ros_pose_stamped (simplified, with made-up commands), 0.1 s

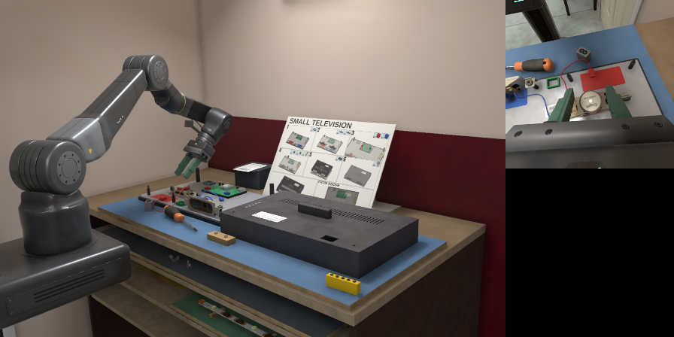R 589 233 107, -70 10 -71, 15 99 0, 49. Base. Camera -351 -1060 482, 68 69 -23, 71 -71 -4
pose: {position: {x: 0.5892, y: 0.2334, z: 0.1070}, orientation: {x: -0.068, y: -0.921, z: -0.028, w: 0.383}}
gripper: {position: 0.0487}
base: {forward: 0.0000, left: 0.0000, turn_left: 0.000}

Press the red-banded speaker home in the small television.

pose: {position: {x: 0.5892, y: 0.2326, z: 0.1040}, orientation: {x: -0.070, y: -0.921, z: -0.028, w: 0.383}}
base: {forward: -0.0001, left: -0.0002, turn_left: 0.000}
